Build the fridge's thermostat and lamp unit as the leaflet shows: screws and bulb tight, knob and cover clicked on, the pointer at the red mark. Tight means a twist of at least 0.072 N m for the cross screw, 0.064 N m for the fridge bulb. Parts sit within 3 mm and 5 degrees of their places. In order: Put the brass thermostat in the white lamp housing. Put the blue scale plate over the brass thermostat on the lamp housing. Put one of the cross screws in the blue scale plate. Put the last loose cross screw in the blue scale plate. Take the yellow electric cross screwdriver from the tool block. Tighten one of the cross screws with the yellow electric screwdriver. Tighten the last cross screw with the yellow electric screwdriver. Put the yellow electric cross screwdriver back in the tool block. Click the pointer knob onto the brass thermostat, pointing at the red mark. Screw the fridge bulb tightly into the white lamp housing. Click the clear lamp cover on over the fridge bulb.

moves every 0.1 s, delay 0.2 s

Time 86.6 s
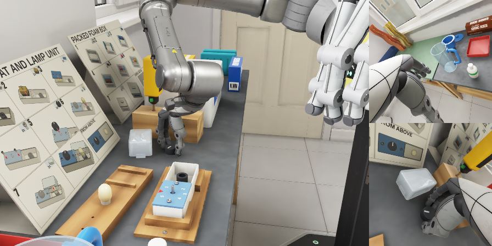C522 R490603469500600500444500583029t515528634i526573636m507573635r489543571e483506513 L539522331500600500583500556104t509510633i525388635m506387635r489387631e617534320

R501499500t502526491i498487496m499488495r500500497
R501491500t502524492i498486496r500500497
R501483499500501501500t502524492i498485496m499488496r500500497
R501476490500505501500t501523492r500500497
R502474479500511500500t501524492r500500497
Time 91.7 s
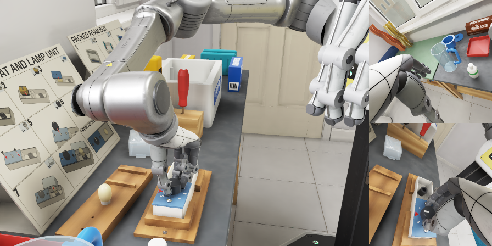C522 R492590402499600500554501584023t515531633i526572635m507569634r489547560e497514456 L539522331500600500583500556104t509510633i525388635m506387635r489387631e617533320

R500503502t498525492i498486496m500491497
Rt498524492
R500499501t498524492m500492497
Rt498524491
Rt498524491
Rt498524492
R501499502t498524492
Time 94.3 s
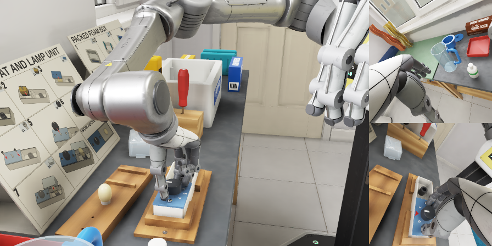C522 R491590401499600500554501584043t514520635i525578635m507580635r489543571e498513456 L539522331500600500583500556104t509510633i525388635m506387635r489387631e617533320

R500484502i500498500
R500483501i500495500
R500486501
R501491502i500498499
hold
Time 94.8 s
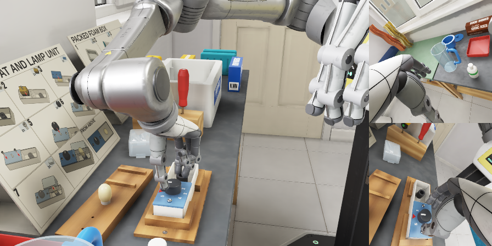C522 R492584402499600500554501584044t514521634i525582636m507580635r489543571e497509457 L539522331500600500583500556104t509510633i525388635m506387635r489387631e617533320

hold
R500499501
hold
hold
R497499502500494500500t500503500i500498500m500497500
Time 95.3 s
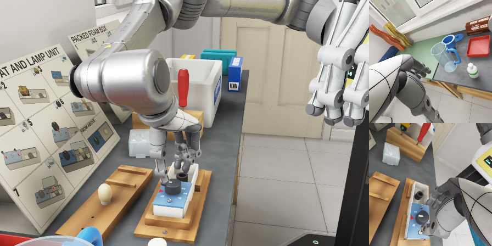C522 R491582402499600500554501584043t514521634i525581635m507580635r489543571e497509457 L539522331500600500583500556104t509510633i525388635m506387635r489387631e617533320

R493499502500488500500t500504499i500499500m500498499
R487499502500481500500t501511498i500496500m500495499r500500498
R483499502500475500500t500501500i500498500m500499500r500500501
R481498503500471500500t500503500m500498500r500500501
R480498503500469501500t499495501m500502501
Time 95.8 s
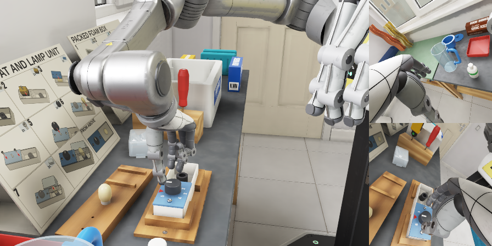C522 R487582402500600500536500593033t515528633i525578635m507576635r489543570e499507455 L539522331500600500583500556104t509510633i525388635m506387635r489387631e617533320

R479498503500468501500
R479498503500468501500m500501500
R479498503500468501500t500499500
R479498503500468501500
R479498504500468501500
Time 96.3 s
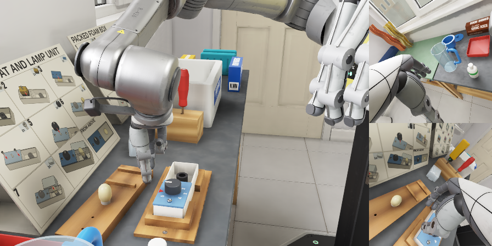C522 R477582403500600500481500598037t514524634i525577635m507578635r489543571e499501455 L539522331500600500583500556104t509510633i525388635m506387635r489387631e617533320

R479498503500468501500
R479498503500468500500
R479499503499468500500e494487516
R480499503499468500500
R482500503499469501500
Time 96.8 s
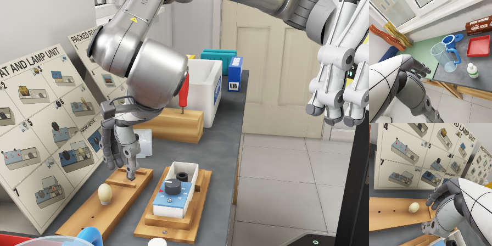C522 R466582404500600500431500572037t514524634i525577635m507577635r489543571e497493463 L539522331500600500583500556104t509510633i525388635m506387635r489387631e617534320

R488503503499471501500
R494507502499473500500
R498508501500479500500
R500506501500486500500
hold
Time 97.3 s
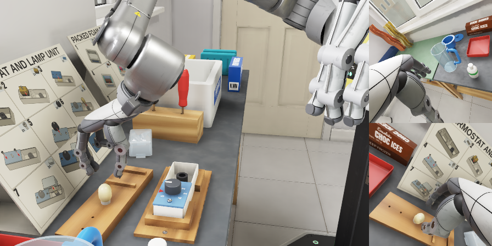C522 R459584405500600500404500528037t514524634i525577635m507577635r489543571e493490473 L539522331500600500583500556104t509510633i525388635m506387635r489387631e617534320

R501500501499498500500
hold
hold
R501505501
R501511501
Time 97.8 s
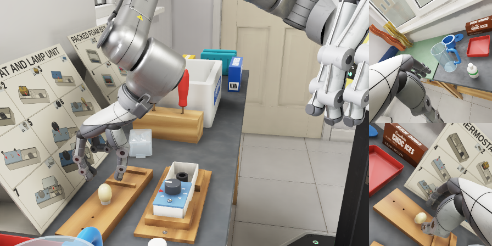C522 R459585404500600500402500519037t514524634i525577635m507577635r489543571e493490474 L539522331500600500583500556104t509510633i525388635m506387635r489387631e617534320

R500515501
R500515501
R500514501
R501511501
R501506502
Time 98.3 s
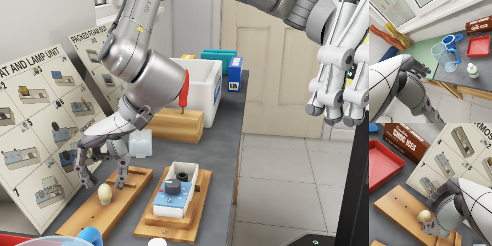C522 R459591404500600500402500519037t514524634i525577635m507577635r489543571e492494472 L538522331500600500583500556104t509510633i525388635m506387635r489387631e617534320

hold
hold
hold
Rt501503500i500498500m500497500
Rt501507500i500494500m500494500
Rt502510500i500491500m500491500
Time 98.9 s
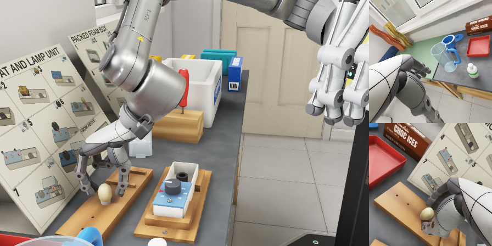C522 R459594404500600500402500519037t514524634i525577635m507577635r489543571e492495472 L539522331500600500583500556104t509510633i525388635m506387635r489387631e617534320

Rt502511500i500490500m500490500
Rt500502500i500499500m500499500
Rt500509497i499497498m500497498r500500498
Rt502518493i499492497m500493496r500500497
Rt502522492i499488497m500490496r500500497
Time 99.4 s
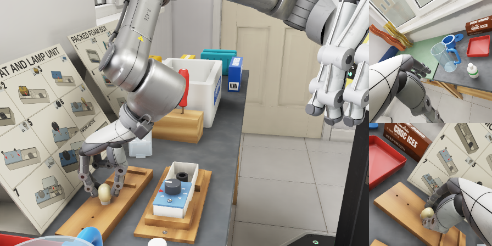C522 R459594404500600500402500519020t516533634i526570635m507568635r489543571e492495472 L539522331500600500583500556104t509510633i525388635m506387635r489387631e617534320

Rt501520492r500500497
Rt501520493i498486496m499489496r500500497
Rt500513496i498490497m499493497r500500497
Rt500513496r500500497
Rt501514496m500494498r500501497
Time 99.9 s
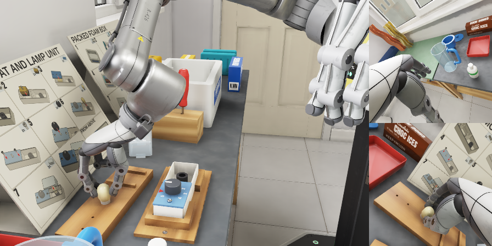C522 R459594404500600500402500519016t516536633i526569635m507567634r489544566e492495472 L539522331500600500583500556104t509510633i525388635m506387635r489387631e617534320

R500495501t501514496r500501497
R500486501t501515495
R504477503t501515496r500501498
R511472506500498500500t501515495
R522475512500495500500t501515495r499501499
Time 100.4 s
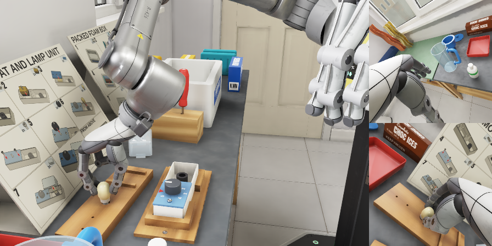C522 R459591404500600500402500519017t516535633i526569635m507567634r489545562e492492474 L538522331500600500583500556104t509510633i525388635m506387635r489387631e617534320

R535483520500492500500t501517494i498490497m500493497r499501499
R544490525500490500500t501519493i498488496m500492496
R548493527500488500500t501522492i498487496m500491496e504478516
R549493527501488499500t501521492
R549493527501488499500t501521492
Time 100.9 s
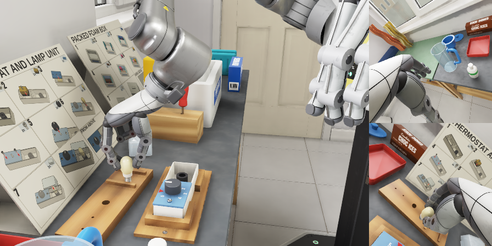C522 R475581413499600499400499507016t516535633i525569635m507566634r488546560e494479483 L539522331500600500583500556104t509510633i525388635m506387635r489387631e617534320

R543499524501489499500t501521493
R531507517501490499500t501521493
R518514510501493499500t501521492
R507517505500496499500t501518494i498489496m499493497
R502513502t500514496i499491497m499495498
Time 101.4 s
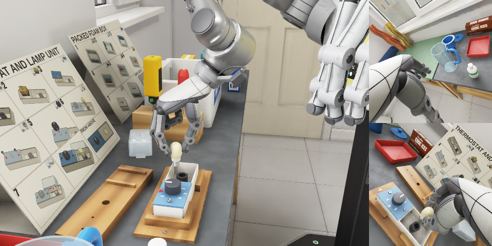C522 R495581423499600500401499487016t516535633i526569635m507566634r488546560e495475487 L539522331500600500583500556104t509510633i525388635m506387635r489387631e617534320

R501506501t500514496
Rt500514495
Rt500515495
R500499501t500515495
Rt500514495
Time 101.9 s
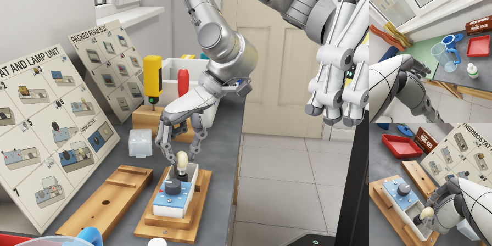C522 R496586424500600499401500485016t516535634i526569635m506566634r488546560e494477486 L539522331500600500583500556104t509510633i525388635m506387635r489387631e617534320

Rt500514495
R500499501t500514495
Rt500514496
Rt500514496
Rt500514496i498491497
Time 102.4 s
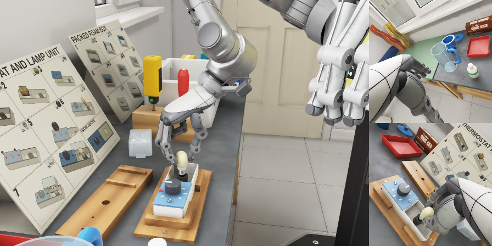C522 R496586424500600500401500485016t516535633i526569635m506566634r488546560e494477486 L539522331500600500583500556104t509510633i525388635m506387635r489387631e617534320

Rt500515495
R500500501t500515495
R501502501t500515495
R502504502499500501500t500514496
R502505502t499514496
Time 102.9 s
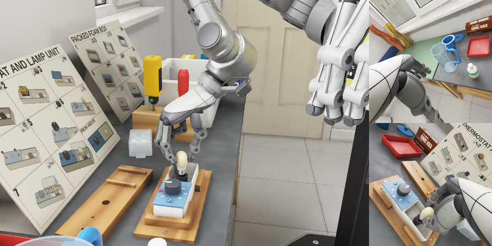C522 R496586424500600500401500485017t516535633i526569635m506566634r488546560e494478485 L539522331500600500583500556104t509510633i525388635m506387635r489387631e617534320

R501505501t499514496
R501504501t499515495
Rt499515495
Rt499516495i498490497
Rt500518494i498489497m500494498
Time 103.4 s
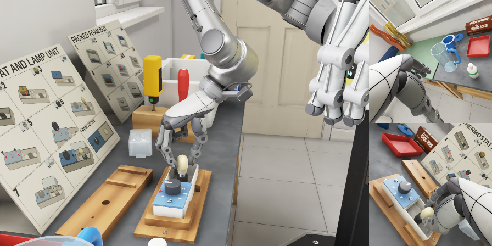C522 R496588424499600499401499485016t516535633i525569635m506566634r488546560e493479484 L539522331500600500583500556104t509510633i525388635m506387635r489387631e617534320

Rt500521493i498487496m500493497
R500500501500513500500t500522492m500492497e503503487
R499500500501536499500t500521492
R499500499501554499500t500521492
R500500498501560499500t500522492
R500500499500561500500t500522492e502524474
R500500500500562500500t500522492
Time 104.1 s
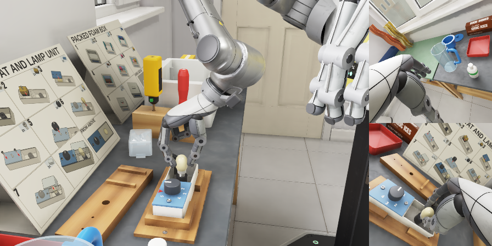C522 R496588424500600499408500538016t516535633i525568635m506566634r488546560e495485474 L539522331500600500583500556104t509510633i525388635m506387635r489387631e617534320

R499500500500562500500t500522492
R499500501500561500500t500522492
R499501501500561500500t499522492e492525503
R499501502500561499500t499522492
R499500502499561499500t499522492
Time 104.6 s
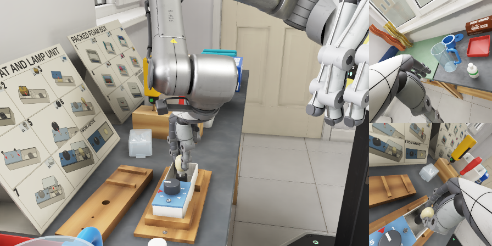C522 R496588423499600500491500600016t516535633i525568635m506566634r488546560e493497469 L539522330500600500583500556104t509510633i525388635m506387635r489387631e617533320

R499500502499561500500t499522492
R499500502499561500500t499522492
R499500502499561499500t499522492e486509541
R499500503499561499500t499522492
R500500503499561500500t499522493
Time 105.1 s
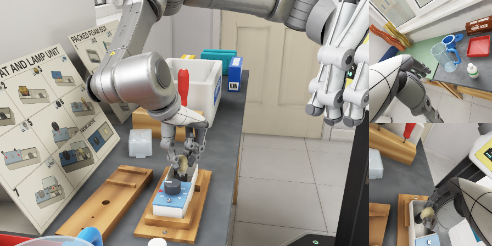C522 R496589423499600500584501554016t516535633i525568635m506566634r488546560e486505484 L539522331500600500583500556104t509510633i525388635m506387635r489387631e617534320

R500500503499562500500t499522493
R500500503498562499500t499522492m500494498
R500500503498561499500t499523492
R501500503498561500500t499522492e505480543
R501500502499549500500t499511497i499494498m500497499
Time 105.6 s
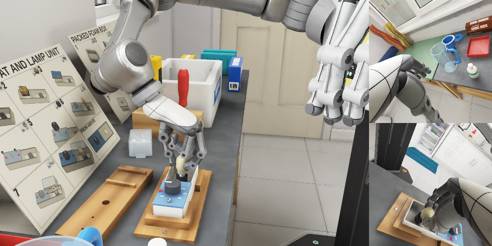C522 R495589423499600501587501450016t516535634i525568635m506566634r488546560e483502511 L538522331500600500583500556104t509510633i525388635m506387635r489387631e617534320

R501499502498525499500t500499500i500499500m500499500
R501500501499507499500i500501500m500500499
R501500501m500501500
Rt500499500i500501500
Ri500501500m500501500
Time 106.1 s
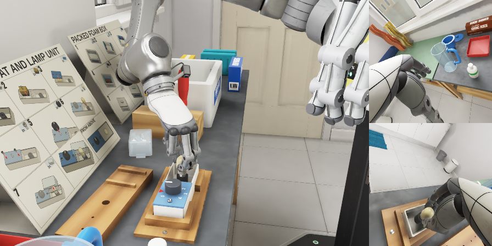C522 R495589423500600500548500412019t516533634i526570635m506567634r488546560e485496518 L538522331500600500583500556104t509510633i525388635m506387635r489387631e617534320

Rt499496500i500504500m500504500
Rm500505500
Ri500502500
Rt500498500m500502500r500498505
R501499501500487500500m500501500r500499506
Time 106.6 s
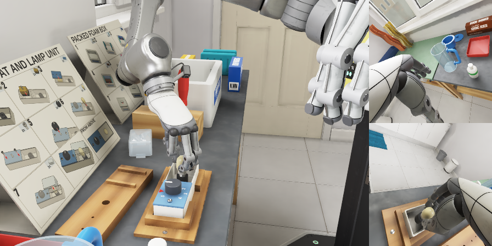C522 R496589424500600500548500412027t515529634i526574635m506572635r488546560e485496519 L538522331500600500583500556104t509510633i525388635m506387635r489387631e617534320

R500499500500464501500r500500507
R500500499500447500500m500501500r501499506
R500500499500440500500
R501499499501439500500r500499503
R502498499501439500500
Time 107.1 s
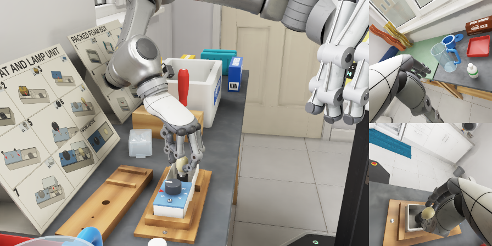C522 R495589424499600499586500450030t515528634i526574635m506573635r489544569e483504508 L538522331500600500583500556104t509510633i525388635m506387635r489387631e617534320

R502498499501439500500r500500501e509503439
R502499499501439501500
R502499500502439501500
R502499500502439501500
R501498500501439501500e517485461
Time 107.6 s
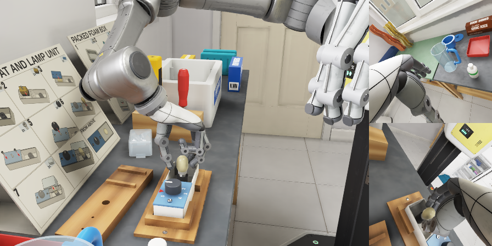C522 R496589423500600498585501553030t515528634i526574635m506574635r489544571e486505481 L538522331500600500583500556104t509510633i525388635m506387635r489387631e617533320

R501498501501439502500
R501498501501439502500
R501499501501439501500
R501498501501439501500
R501498502500438501500
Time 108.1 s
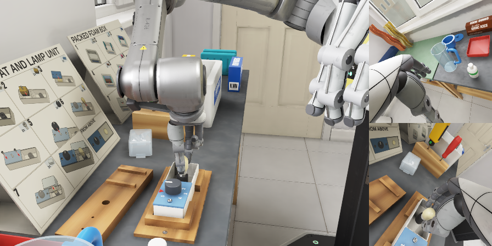C522 R496589423500600499492501600030t515528634i526574635m506574635r489544571e493496469 L539522331500600500583500556104t509510633i525388635m506387635r489387631e617533320

R501498502500439501500e505474508
R500499502500439501500
R500498501500439501500
R500498501500439501500
R501498502500452501500t500503500i500498500m501498500
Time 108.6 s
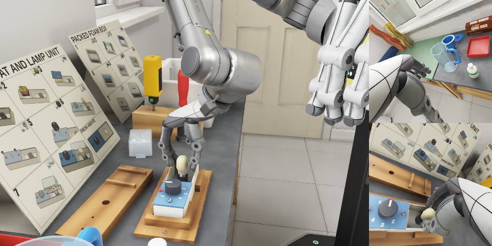C522 R496589423500600500408500538030t515528634i526574635m506574635r489544571e494483476 L539522331500600500583500556104t509510633i525388635m506387635r489387631e617534320

R501499503499475500500t501506501i500494501m501494501
R501499501499493500500t501509501i500491501m500491501
Rt500503500i500499500m500499500
Rt501509497i499498498m500499498r500500498
Rt502518493i498494496m500495496r500500497
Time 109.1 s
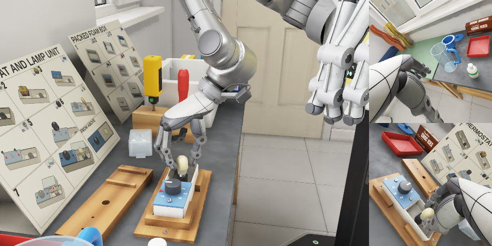C522 R496589424500600500401500485019t515532635i526568636m507568636r489544571e493480484 L539522331500600500583500556104t509510633i525388635m506387635r489387631e617534320

Rt502522492i498490497m499491496r500500497
Rt501520492i499490497r500500497
Rt501521492i499487496m499489496r500500497
Rt501521492r500500497
Rt501521492r500501497
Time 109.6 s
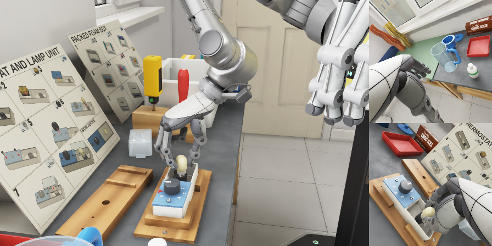C522 R496589423500600500401500485016t516536633i525569635m506568634r489544567e493480484 L539522331500600500583500556104t509510633i525388635m506387635r489387631e617534320

R500499501500513500500t501522492r500501497e503502488
R500499501500536500500t501522492r500501497
R501499500500553500500t501522492r500501497
R501500500500560500500t501522492
R500500500500561500500t501522492r500501499e502524474
